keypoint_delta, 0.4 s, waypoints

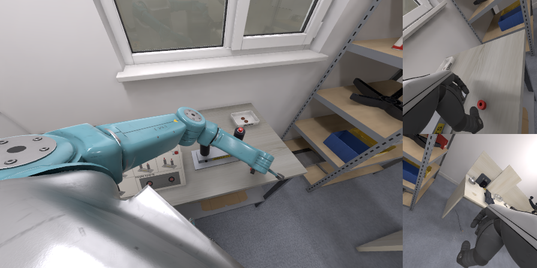R 568 358 59, 0 100 0, 98 0 -20, 22, tips 16 21 106, 17 72 108, 6 44 74. L 257 602 331, -1 100 0, -39 0 -92, 22, tips 17 -21 107, 16 -73 108, 6 -44 74. Base. Head 36 48. Camera 638, 0 74 67, 100 0 0

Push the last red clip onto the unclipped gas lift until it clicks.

R500500500t500500500i500500500m500500500 L503523495497501497503501505t500500500i500500500m500500500 B500500500 E500500
